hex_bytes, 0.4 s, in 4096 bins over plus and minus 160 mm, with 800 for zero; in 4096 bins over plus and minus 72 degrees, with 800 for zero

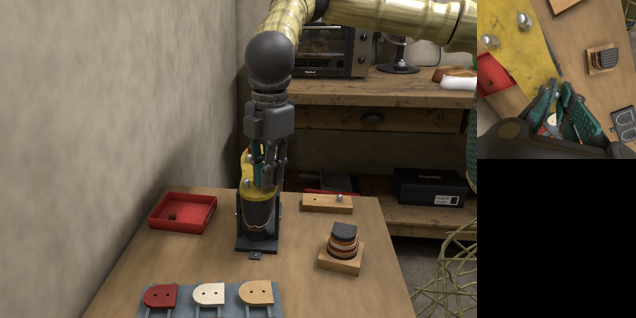R 53 360 709, 0 100 0, 63 0 -78, 11. Camera 535, -1 41 91, 100 2 0

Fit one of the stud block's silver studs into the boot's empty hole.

8047F87F58137F9D0AFFF
